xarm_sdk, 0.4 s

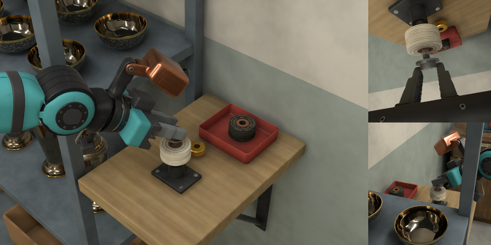R 636 -181 124, 78 -25 -57, 30 95 0, 24. Camera 161 -681 708, 54 54 -64, 70 -71 -1
arm.set_servo_cartesian([636.0, -181.2, 123.8, 179.8, 55.2, 162.2])
arm.set_gripper_position(189)

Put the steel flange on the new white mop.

arm.set_servo_cartesian([635.9, -181.2, 111.9, 179.7, 55.3, 162.1])
arm.set_gripper_position(113)
